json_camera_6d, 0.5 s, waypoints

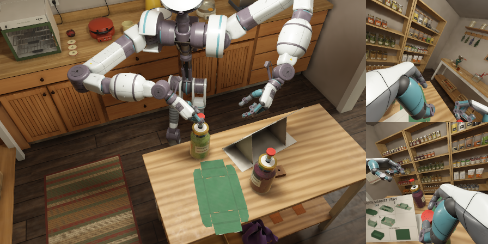R 93 -27 1509, 69 30 66, 32 70 -65, 20, tips 25 29 133, 25 85 135, 9 55 80. L 289 -61 1383, -80 43 42, -5 -75 66, 33, tips 21 -21 153, 22 -94 154, 9 -54 93. Base. Camera 1417, -2 -67 -74
{"right": {"position": [0.093, -0.027, 1.509], "rotation": [0.656, -0.651, -0.382, 0.316, 0.696, -0.645], "gripper": 0.020, "thumb": [0.025, 0.029, 0.133], "index": [0.025, 0.085, 0.135], "middle": [0.009, 0.055, 0.080]}, "left": {"position": [0.289, -0.061, 1.383], "rotation": [-0.599, -0.508, -0.619, -0.051, -0.747, 0.663], "gripper": 0.033, "thumb": [0.021, -0.021, 0.153], "index": [0.022, -0.094, 0.154], "middle": [0.009, -0.054, 0.093]}, "base": [0.000, 0.000, 0.000]}

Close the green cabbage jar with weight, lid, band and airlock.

{"right": {"position": [0.094, -0.023, 1.512], "rotation": [0.658, -0.650, -0.379, 0.316, 0.695, -0.646], "gripper": 0.006, "thumb": [0.024, 0.031, 0.132], "index": [0.026, 0.080, 0.134], "middle": [0.009, 0.055, 0.080]}, "left": {"position": [0.289, -0.061, 1.384], "rotation": [-0.599, -0.508, -0.619, -0.051, -0.747, 0.663], "gripper": 0.033, "thumb": [0.021, -0.021, 0.153], "index": [0.021, -0.095, 0.154], "middle": [0.009, -0.055, 0.092]}, "base": [0.000, 0.000, 0.000]}
